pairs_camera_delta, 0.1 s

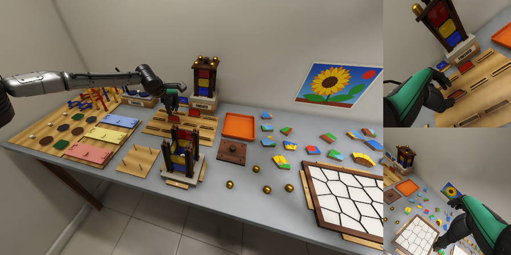R 411 -103 161, 3 73 68, 16 -68 72, 96, tips 15 -12 123, 21 106 124, 4 106 125, -13 107 122, -28 104 102. L -82 -71 657, 2 73 68, -29 66 -70, 27, tips 15 -26 125, 24 -68 126, 6 -68 125, -10 -40 66, -21 -39 59. Base. Head 9 33. Camera 462, -3 -73 -68

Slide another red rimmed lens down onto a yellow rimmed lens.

R: position x=+0 y=+0 z=+0 | L: position x=+1 y=+3 z=+3 rotation rx=+0.0 ry=+0.0 rz=+0.1 grip=-2 thumb thumb_x=+0 thumb_y=-3 thumb_z=+0 index index_x=+0 index_y=+3 index_z=+0 middle middle_x=+0 middle_y=+2 middle_z=+0 ring ring_x=+0 ring_y=+0 ring_z=+0 little little_x=+0 little_y=+0 little_z=+0 | base forward=+0 left=+0 turn_left=+0.0
